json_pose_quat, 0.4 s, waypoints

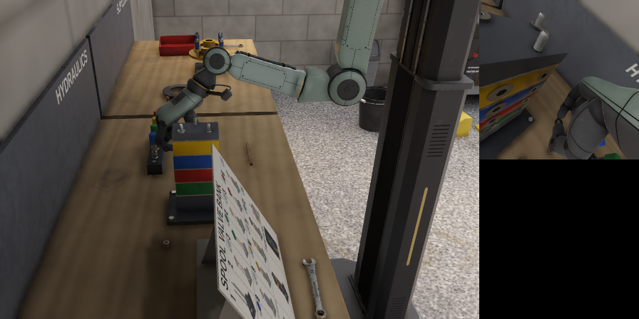R 549 23 124, 1 0 -100, 95 31 1, 4, tips 22 39 129, 25 69 130, 8 54 75, -14 51 68. Base. Camera 475 1136 733, -7 -86 -50, -100 8 1
{"arm": {"position": [0.549, 0.023, 0.124], "rotation": [0.006, 0.587, 0.810, 0.004], "gripper": 0.004, "thumb": [0.022, 0.039, 0.129], "index": [0.025, 0.069, 0.130], "middle": [0.008, 0.054, 0.075], "ring": [-0.014, 0.051, 0.068]}, "base": [0.000, 0.000, 0.000]}

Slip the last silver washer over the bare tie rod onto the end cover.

{"arm": {"position": [0.520, 0.058, 0.223], "rotation": [0.002, 0.601, 0.800, 0.001], "gripper": 0.000, "thumb": [0.023, 0.045, 0.126], "index": [0.025, 0.064, 0.128], "ring": [-0.014, 0.052, 0.068]}}
